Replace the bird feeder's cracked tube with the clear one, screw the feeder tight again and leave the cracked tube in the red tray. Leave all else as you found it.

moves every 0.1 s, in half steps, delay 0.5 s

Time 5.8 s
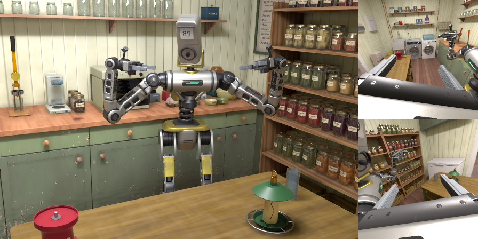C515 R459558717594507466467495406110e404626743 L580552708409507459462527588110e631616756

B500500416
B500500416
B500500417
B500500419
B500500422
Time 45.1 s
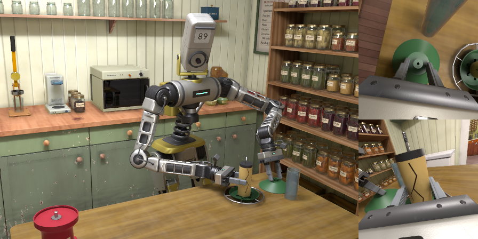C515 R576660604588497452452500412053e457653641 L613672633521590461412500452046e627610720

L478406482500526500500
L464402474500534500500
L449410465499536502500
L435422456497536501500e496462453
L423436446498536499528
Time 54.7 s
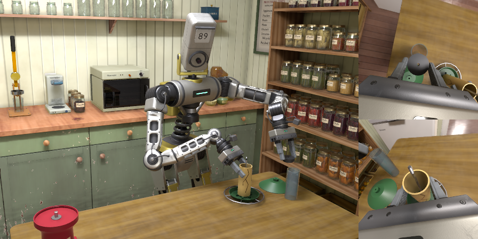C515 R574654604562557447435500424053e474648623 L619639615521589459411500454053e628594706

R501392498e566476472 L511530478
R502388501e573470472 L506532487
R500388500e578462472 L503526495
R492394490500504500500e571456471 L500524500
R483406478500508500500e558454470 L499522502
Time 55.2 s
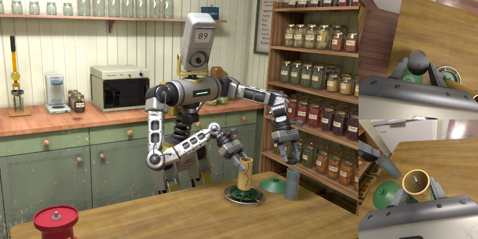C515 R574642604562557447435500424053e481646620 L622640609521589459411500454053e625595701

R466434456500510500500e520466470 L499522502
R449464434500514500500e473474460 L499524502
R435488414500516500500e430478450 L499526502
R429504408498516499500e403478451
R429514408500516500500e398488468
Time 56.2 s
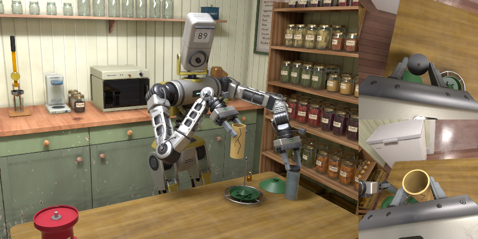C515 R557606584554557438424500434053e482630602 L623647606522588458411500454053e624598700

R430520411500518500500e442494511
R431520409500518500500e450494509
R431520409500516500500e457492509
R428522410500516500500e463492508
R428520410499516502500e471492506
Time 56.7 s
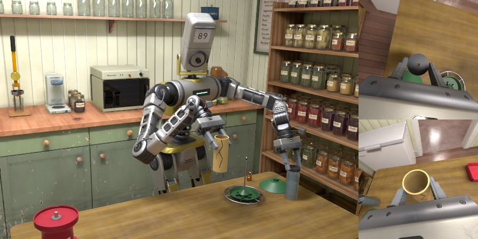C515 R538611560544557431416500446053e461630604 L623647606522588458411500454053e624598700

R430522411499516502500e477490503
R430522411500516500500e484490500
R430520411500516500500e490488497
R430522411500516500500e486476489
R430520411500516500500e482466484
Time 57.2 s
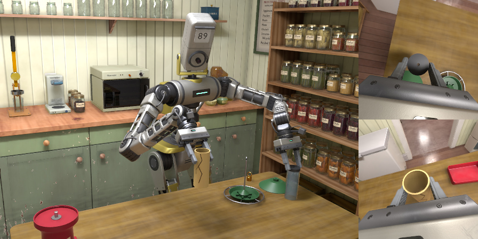C515 R518617536534557425409500459053e450628606 L623647606522588458411500454053e624598700

R428520410500516500500
R432522412500516500500e501470479
R432530415499518502500e505468477
R436542420499516502500e518478478
R445560432500516500500e531496484
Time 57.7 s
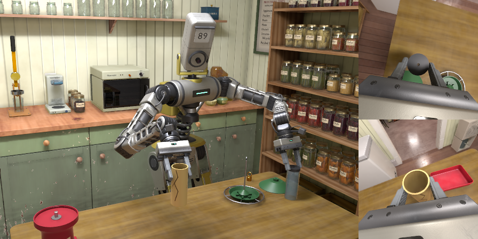C515 R499622512522557421404500473053e445623604 L623647606522588458411500454053e624598700

R460580446500516500500e538510488
R475594464499516502500e538518495
R488598481500514500500e535524500
R498584492502510501500
R502562497502506501500
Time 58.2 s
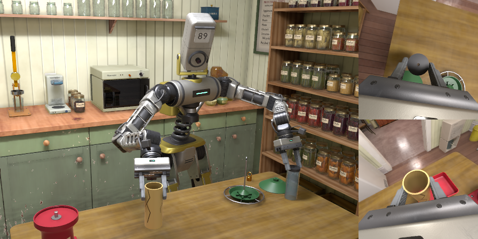C515 R480630490510557419401500488053e449617599 L623647606522588458411500454053e624598700

R504534498
R503518499
hold
hold
hold
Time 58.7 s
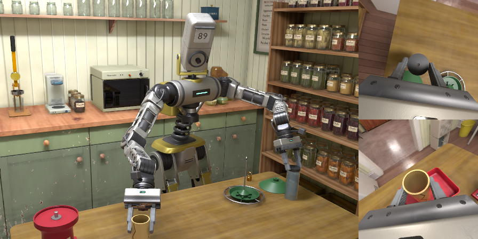C515 R474653483500557418400500500053e457622598 L623647606522588458411500454053e624598700

hold
R504502498
R505504496
hold
hold
hold
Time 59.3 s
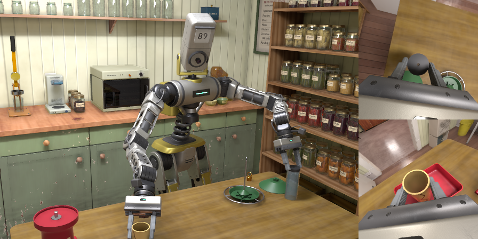C515 R474656484500557418400500500053e457622598 L623647606522588457411500454053e624598700

R501502498500500500529 L499522502
L499516502
R502500501 L499506502
R500496507 L499488502
R502480524 L499460502503502502500
R504466544498498499500 L498428499500506500500
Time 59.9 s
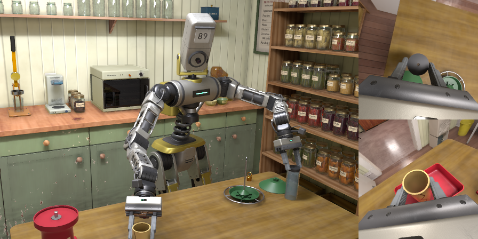C515 R475656483500557418400500500054e458622598 L623647606522588457411500454053e624598700

R511460563497490498500 L496406500500508500500
R524468576495480497500e423510549 L493394500500508500500
R538482584493472496500e426510556 L487390499500510500500
R550496587492466493500e433508557 L479392499500510500500
R557502588491462492500e440506557 L466398498500510500500
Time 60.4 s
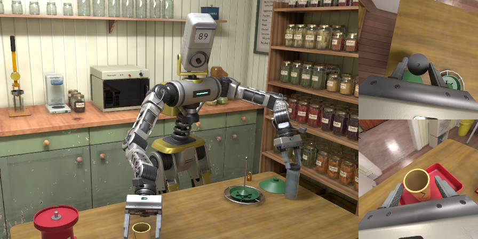C515 R475653487500557418400500500082e452624602 L623642606520589459410500455053e625594700

R559506592489462491500 L452404499500510500500
R561510596489464491500 L433420499500510500500
R563512597490466489500e457492549 L417438499498510499500
R563512597490466489500 L403462498500510500500
R562512598489468491500 L393478499500510500500
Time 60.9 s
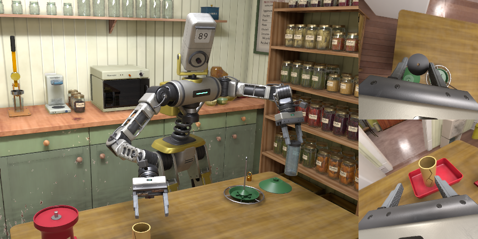C515 R484647508521552417403503477082e433626616 L619614606517589457407500463053e625581698

R562514598490470489500 L389492498500510500500
R562512598490472489518 L392502498500510500500
R562512598490472489500 L408522498500510500500
R562514598490474489500 L426546499499510502500
R560514597489478491500 L456574499499510502500
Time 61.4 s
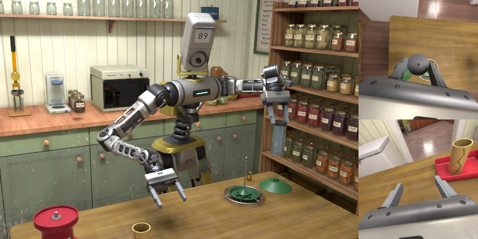C515 R501650533551541424415507447082e423626629 L598597606513589456404500472053e619572690

R560514597489480491500 L481596500500510500500
R560514597490480489500 L496604500500508500500
R560514597490482489500 L497600501500508500500
R559514596490484489500 L499578502500508500500
R559514596489486491500 L502552501e505522508
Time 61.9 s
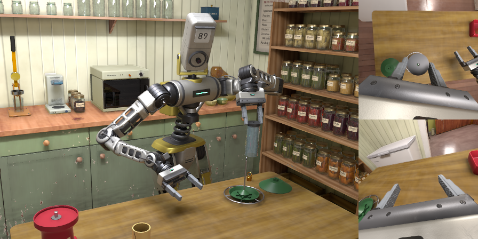C515 R517653560571528436431508428100e422632641 L573603605509589454402500481053e614576683

R559514596489488491500 L500524500
R557514595489490491500 L500506500
R557516595489492491500 L500500500
R555516591489494491500e553522583
R547512577490496494500e549514577
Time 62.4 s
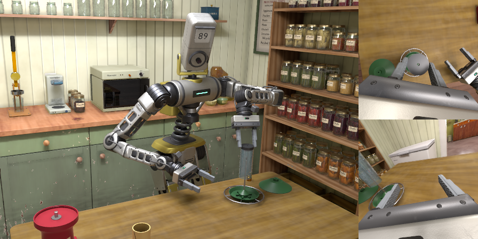C515 R533657586583515446444506417100e428640657 L572627605506589454401500489053e616588685

R535510558493496496500e541506560
R520504533
R508504514498498499500
hold
hold
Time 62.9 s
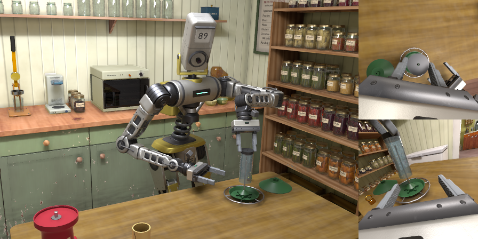C515 R548661611587503451451502413100e441647677 L572629605505589454401500489053e616588685

hold
hold
hold
hold
hold
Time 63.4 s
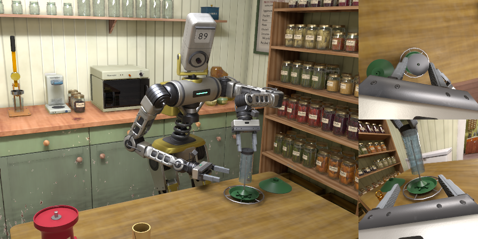C515 R552661617588500452452500412100e444647682 L572629605506589454401500489053e616588685

R497498501
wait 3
L500502500
L499506502
L499512502
R503500499 L499516502
R516498493 L500522500
R532498482 L500526500500502500500
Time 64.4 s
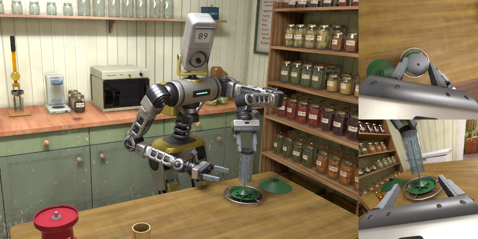C515 R551661617588500452452500412100e444647682 L572629605506589454401500489053e616588685

R555498470 L500530500
R573498460 L500534500
R580496457 L500534500
R573498460500500500474 L500530500
R553500471 L502526501
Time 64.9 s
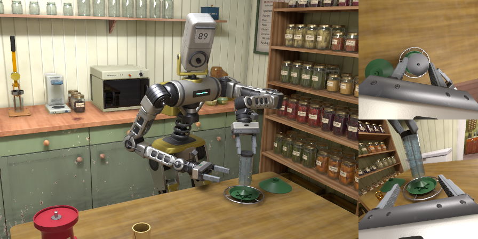C515 R554661616588500452452500412100e446649680 L572633605506589454401500489053e616591685

R534500483 L500522500
R517500491 L500516500
R507500497 L500510500
hold
hold
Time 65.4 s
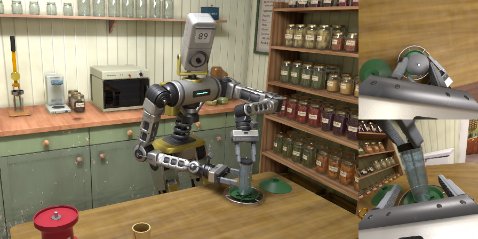C515 R572660606588499452452500412077e462656667 L572642605505589454401500490053e616595686

L501504503
R500500500500500500473 L501502503502500501517
L502500501
L500498500
hold
L500498500
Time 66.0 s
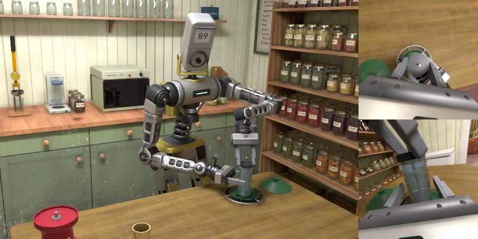C515 R576660605588500452452500412074e464656665 L572644605505588453401500490053e616596686

R500500500500500500493 L500486500
R500500500500500500504 L502470501
L511450509500496500500
L526440518500494500500
L552452534503490499500
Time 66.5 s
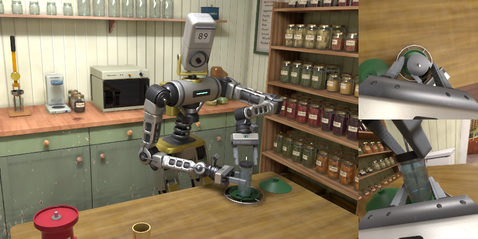C515 R576660605588500452452500412052e464656665 L572644606505589454401500490070e616596687

L573476549503486499500
L587498557502484501500e544492574
L590514559502482501500
L588528560502482501500
L582542557502482501476
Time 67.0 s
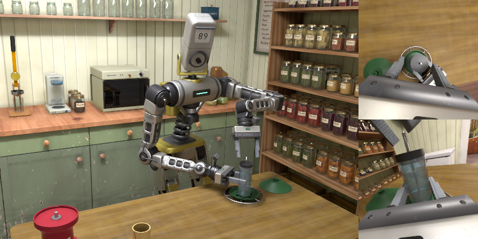C515 R576660605588500452452500412052e464656665 L576633608506588454401500486070e620590690

L573560549503482499500
L561576542503482499500
L545592530500482500500
L531598521500482500500
L518586513500486500500
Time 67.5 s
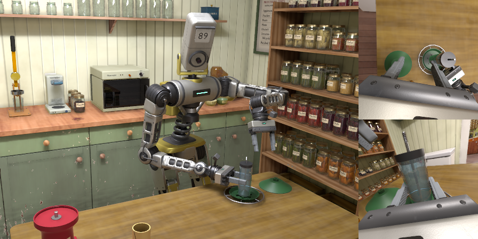C515 R576660605588500452452500412052e464656665 L599635624512589457404499471065e630592711

L510566506500490500500e494524499
L503538502501494498500
L502514501
L500502500502498501500
hold
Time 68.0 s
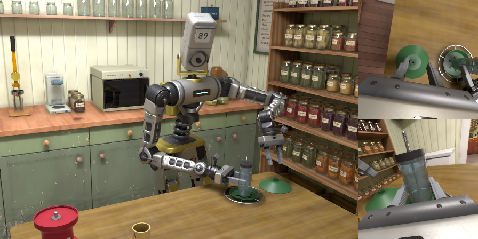C515 R576660605588500452452500412052e464656665 L612658633519590461410500456046e630602720

L498498499500500500500
hold
L500500500
hold
hold
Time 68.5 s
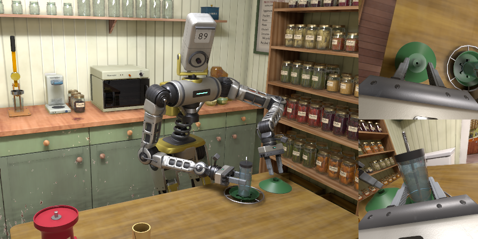C515 R576660605588500452452500412052e464656665 L613665633521590462412500452046e629603719

hold
L502510501
L502520501
L502528501
L500530500
L500524500
L500512500
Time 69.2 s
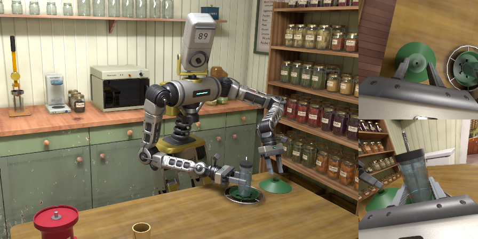C515 R576660605588500452452500412052e464656665 L613665633521590462412500452046e629604720

L500504500
hold
L500502500500500500470
hold
L500500500
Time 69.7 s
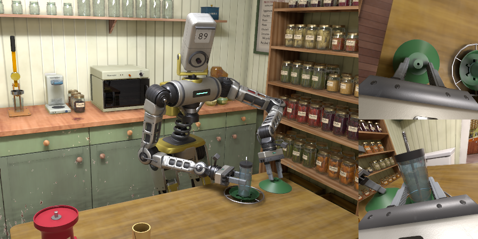C515 R576660605588500452452500412052e464656665 L613671633521590462412500452046e628607719

hold
L502498501
L502490501
L500476500500502500490
L498448499500506500500
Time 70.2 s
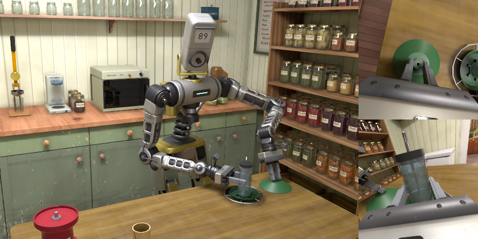C515 R576660605588500452452500412052e464656665 L613672633521590462412500452024e628607719

L498422499500508500500
L500402500500510500500
L500394500500512500500e513444506
L498390499500512500500
L496390495500512500500
L484396488500514500500
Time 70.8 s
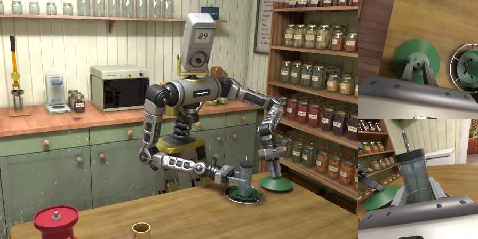C515 R576660605588500452452500412052e464656665 L613664633520590461411500455023e630602721

L469406479500514500500
L446430465500514500500
L428454452500512500500
L416478442500512500500
L409492438500512500500e469488416
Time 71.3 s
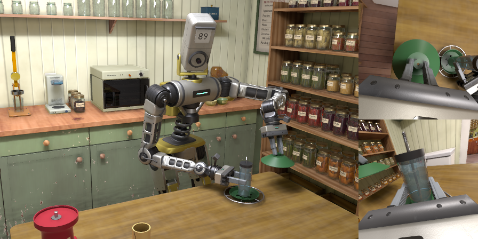C515 R576660605588500452452500412052e464656665 L612635633516590459406500465023e632589721

L407500437500514500500e460490415
L408504440497514501500e455496419
L418518446497512501500
L434528455500512500500
L457532471500508500500
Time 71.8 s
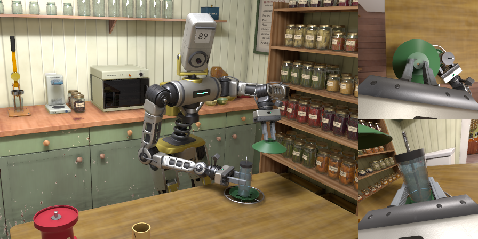C515 R576660605588500452452500412052e464656665 L595622621510590458403500476023e627583702

L478530487500506500500
L493518496
hold
L500500500
hold
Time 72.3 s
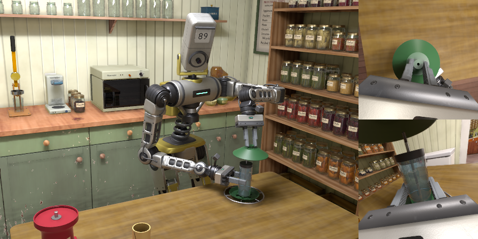C515 R576660604588500452452500412052e464656665 L574626607505590457401500488023e616585685

hold
L499502502
L499504502
L502510501
L502514501
L502518501
L499520502
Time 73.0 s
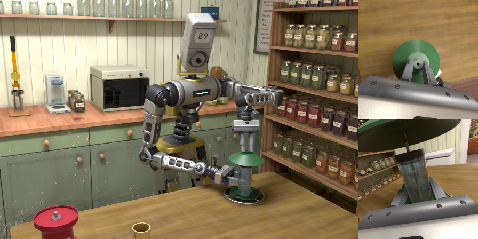C515 R576660605588500452452500412052e464656665 L572629606505590457401500490023e616586685

L499522502
L500522500
L500524500
L500522500
L500516500
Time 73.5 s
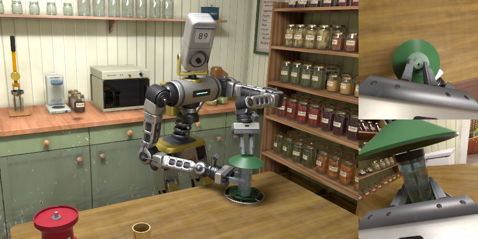C515 R576660605588500452452500412052e464656665 L572634606505590457401500490023e616588685

L500510500
hold
hold
L500502500500500500520
hold
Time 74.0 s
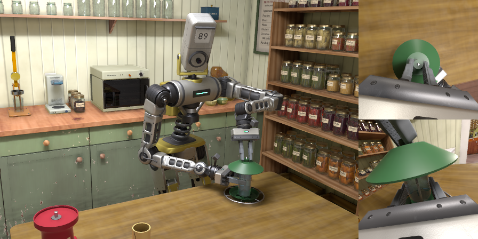C515 R576660605588500452452500412052e464656665 L572639606505590457401500490023e616591685

hold
hold
L497498501
L499488502
L501476505502498501500
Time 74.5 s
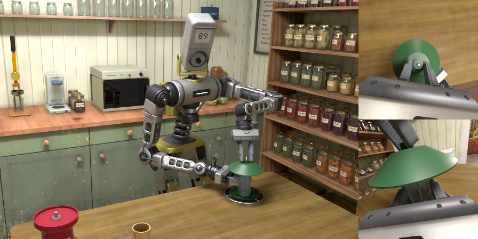C515 R576660604588500452452500412052e464656665 L572640606505590457401500489043e616592685

L511468525505494503500
L518472548510490503500
L525492574516484505500
L531516591522478506500
L533534600524478507500
L532546599524478507503
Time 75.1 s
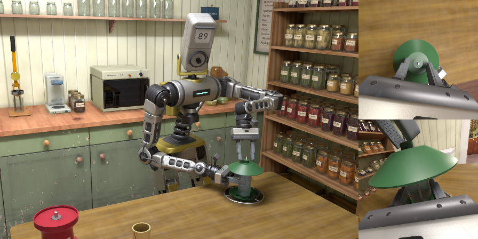C515 R576660604588500452452500412052e464656665 L572637607505591458401500489043e617590686

L530558590524478507500
L526570581524476507500
L521582566524476507500e511530537
L514588550522478506500
L508578533517482506500
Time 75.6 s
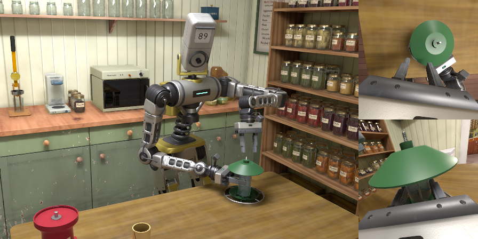C515 R576660605588500452452500412052e464656665 L580639629505596474404498472043e625591699

L503562518513488506500
L503536507508492502500
L499516502
hold
hold
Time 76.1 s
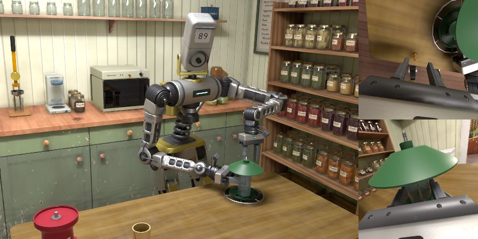C515 R576660605588500452452500412052e464656665 L585659647502600495412499452046e627600708

L500498500
hold
L500500500502500501500
L500500500
L500500500500500500500
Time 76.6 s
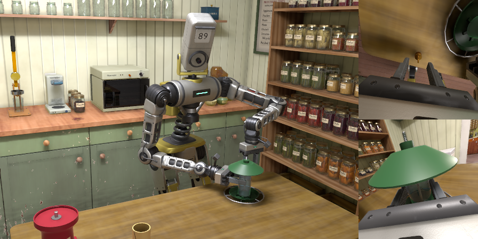C515 R576660605588500452452500412052e464656665 L585666649500600500415500448046e626602708

hold
hold
L500510500
L500522500
L500540500
L500550500
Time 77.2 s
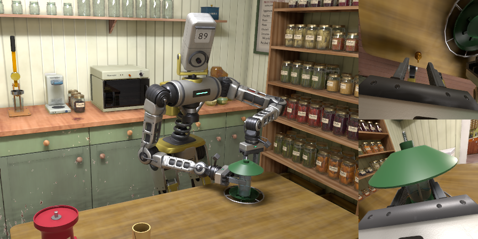C515 R576660605588500452452500412052e464656665 L585666649500600500415500448046e626602708

L500550500
L500540500
L502524501
L502512501
L500504500
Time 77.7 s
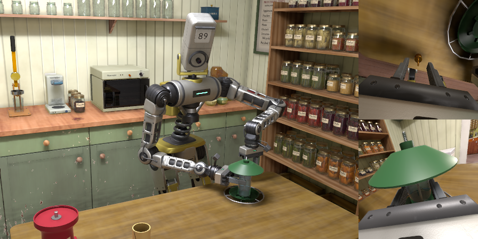C515 R576660605588500452452500412052e464656665 L585673649500600500415500448046e625606708

hold
L500500500500500500468
hold
hold
hold
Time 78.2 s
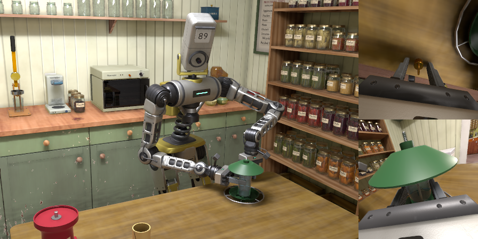C515 R576660605588500452452500412052e464656665 L586679649500600500415500448046e624609708

L500498500
L500490500500498500500
L501478498500496500490
L499452497500488500500
L499426497500478500500
L499406495500470500500
